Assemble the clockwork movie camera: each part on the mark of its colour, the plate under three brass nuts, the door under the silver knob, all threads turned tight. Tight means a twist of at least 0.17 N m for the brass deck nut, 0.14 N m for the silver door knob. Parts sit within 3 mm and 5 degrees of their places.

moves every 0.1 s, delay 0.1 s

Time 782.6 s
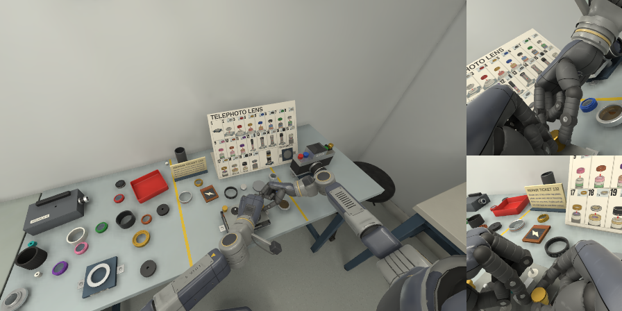C544 R525659343437559450438501579005t513533624i516561625m507545563r490543556l478542551e592616276 L522657341526583549476555420000t521456580i519464619m507456575r490460566l478461560e439635249

R499501503500502500500 L494507513500500501500
R499501503500505500500 L494507514500503501500
R499502503500507501500 L494506516500504501500i493461509
R499502503500508501500 L494506516500504501500
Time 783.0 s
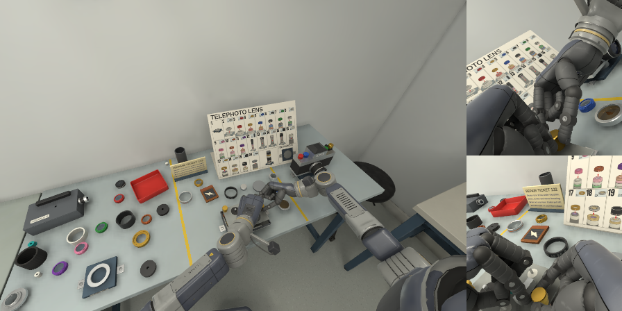C544 R526659343435559453442501581005t513533624i516561625m507545563r490543556l478542551e592617273 L522657341529583548472555421000t521456580i519463620m507456575r490460566l478461560e438636248

R499502503500507500500e502504486 L495506516500505501500
R499502503500507500500 L495506515500505501500i493459509
R500502503500508500500t511537482i507466481 L495507514501505501500
R500502503500508501500 L495507514501505501500
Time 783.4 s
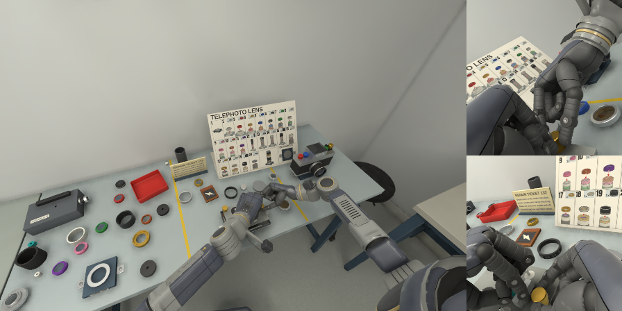C544 R526659343430559460451500587005t513533624i516561625m507545563r490543556l478542551e593619267 L522657341533583545464555425000t521456580i520465619m507456575r490460566l478461560e437635248

R499502503499506501500 L496506515500503501500
R499502504 L496506515i493459509
hold
Rt506538481i507468483 Li492459509
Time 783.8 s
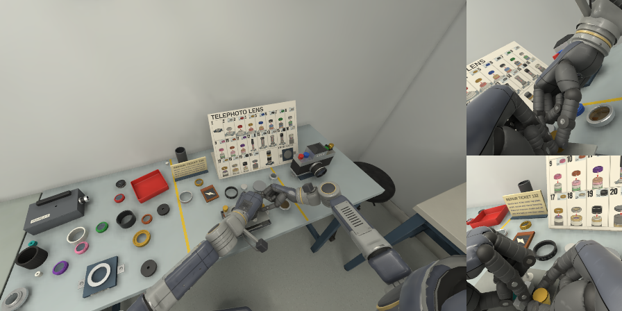C544 R525659343427559465456500590005t518532624i516560624m507545563r490543556l478542551e592620265 L523657342536583542460555427000t521457580i520465619m507456575r490460566l478461560e435635250

hold
R502501505t503520493i503483493 L496506510
R504501505t501500500i500499500 L497505504
R504501506t500499500i500501500 L497503498501499501500
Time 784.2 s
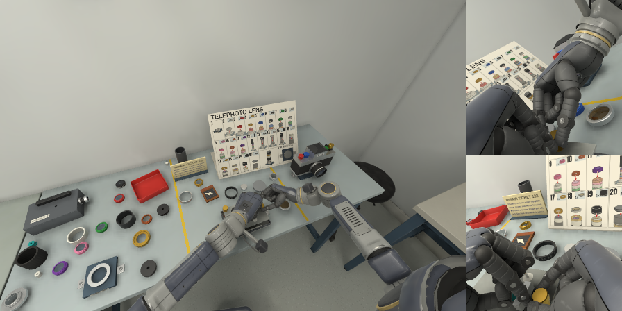C544 R526659342427559465456500590007t518531625i516560625m507545563r490543556l478542551e592620264 L522657340536583543460555426000t521456580i519461621m507456575r490460566l478461560e436635248

R504501505t500498500i500503500 L497502494i493461507
Rt500499499i500504500 L499500493500495501500i493463505
Rt499496499i500507500m500500502r500499502l500499501 L502500493500489501500
R501500501500496499500t497497499m500497504r500500504l501498505 L504499495501485500500i495470502
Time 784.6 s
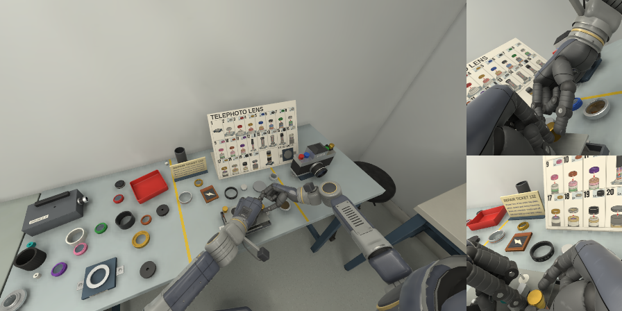C545 R526659342427559465457500590015t518525625i516565625m507545563r490543556l478542551e592620263 L521658335530584545465554423000t521456580i516446626m507456575r490460566l478461560e438636239

R499501501500490499500t496497499i499504500m500498507r500499504l500499504 L506498498501483499500i495471501
R499501501500485500500t497500500i499502501m500499507r500498506l501498504 L507497501502483499500i495474501
R499501502500483500500t499501500m500501506r500498505l501499504 L507496501502483499500i496476501
R498500502500483500500i500501500r500499504l501499504e497485533 L506496504501487499500i496477501
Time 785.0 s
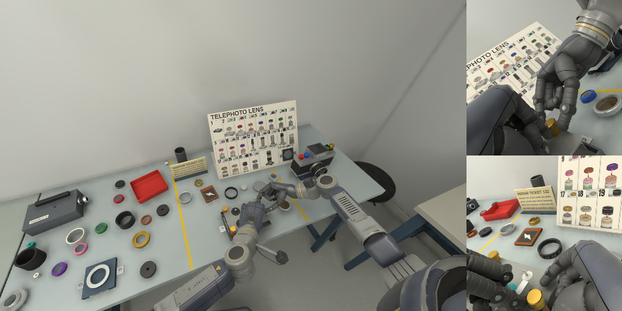C545 R526659343436559451439501580018t515523624i515569625m507543571r490540563l479539556e592616274 L522659333518584552486554417000t521456580i516443627m507456575r490460566l478461560e440635247

R498500501500484500500 L504496509i496479501
R498500500500484500500m499501502r500500502 L503497513i496479501
R498500501500484500500l500500501 L503498514i496478502e500496516
R498501501500484500500 L504500514i496478502
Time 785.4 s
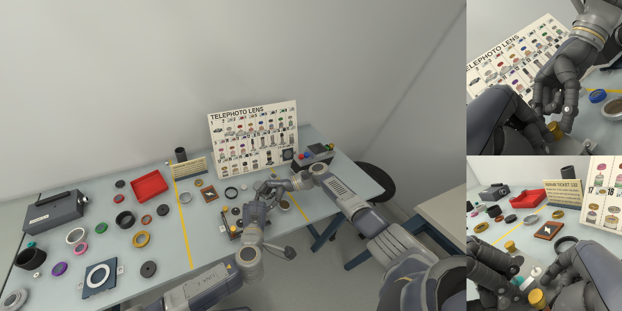C544 R526659343450559437422501562018t515524624i515570625m506544574r490540566l479539559e588610289 L523658336515584552491554416000t521456580i517451625m507456575r490460566l478461560e441634254

R499501502500484501500 L504501515i496478503
R500501502500487501500 L504503514
L503504513501500500500i495472505
L502504513i495472506
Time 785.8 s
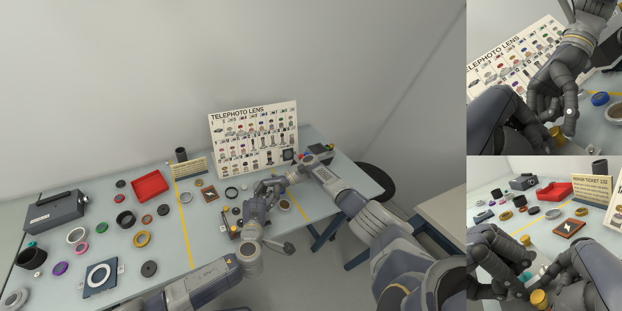C544 R526659343462559429412500547018t515524624i515570625m506544574r490540566l478539560e582606299 L523657339516583553490555417000t521456580i518459622m507456575r490460566l478461560e441634256

L502505514
L501505514
R501502503 Li494469507
Li494468507
